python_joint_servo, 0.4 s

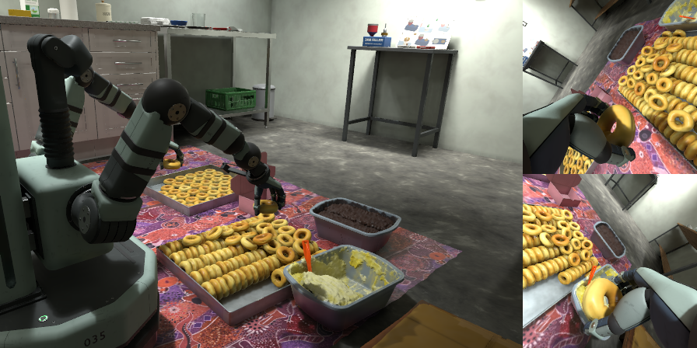R joints 165 20 3 115 13 -13 -21, 506 -260 378, 0 0 -100, 100 8 0, 61, tips 13 2 105, 18 76 106, 3 76 105, -10 72 102. L joints 163 -2 -18 116 -19 -11 -10, 504 255 378, 1 0 -100, -100 9 -1, 60, tips 12 -3 104, 18 -76 105, 3 -76 105, -11 -70 102. Torso joints 18. Base. Camera -247 -1025 834, 65 69 -31, 73 -68 4
right.servo_j([2.886, 0.354, 0.055, 2.012, 0.221, -0.219, -0.359])
right.gripper.move(0.061)
right.move_thumb(0.013, 0.002, 0.105)
right.move_index(0.018, 0.076, 0.106)
right.move_middle(0.003, 0.076, 0.105)
right.move_ring(-0.010, 0.072, 0.102)
left.servo_j([2.841, -0.030, -0.312, 2.022, -0.332, -0.200, -0.173])
left.gripper.move(0.060)
left.move_thumb(0.012, -0.003, 0.104)
left.move_index(0.018, -0.076, 0.105)
left.move_middle(0.003, -0.076, 0.105)
left.move_ring(-0.011, -0.070, 0.102)
torso.move(0.018)
base.move(0.000, 0.000, 0.000)

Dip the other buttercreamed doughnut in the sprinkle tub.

right.gripper.move(0.057)
right.move_thumb(0.013, 0.005, 0.105)
right.move_index(0.018, 0.075, 0.106)
right.move_middle(0.003, 0.075, 0.105)
left.servo_j([2.841, -0.029, -0.312, 2.021, -0.332, -0.201, -0.173])
left.gripper.move(0.057)
left.move_thumb(0.012, -0.004, 0.104)
left.move_index(0.018, -0.074, 0.105)
left.move_middle(0.003, -0.075, 0.105)
base.move(0.005, 0.101, -0.087)
